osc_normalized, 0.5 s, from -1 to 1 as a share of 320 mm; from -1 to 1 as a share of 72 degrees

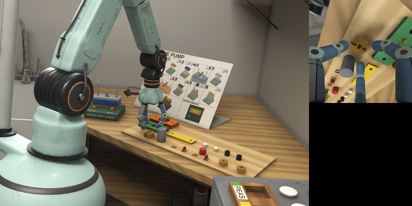R 389 23 61, 1 0 -100, 100 0 1, 48, tips 0 -33 147, 28 16 146, -28 16 147. Base. Camera -626 -762 558, 76 57 -31, 62 -78 7

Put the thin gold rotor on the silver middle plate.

[0.001, -0.009, -0.051, 0.000, 0.000, 0.000, 0.30, 0.000, 0.000, 0.000, 0.000, 0.000, 0.000, 0.000, 0.000, 0.000, 0.000, 0.000, 0.000]
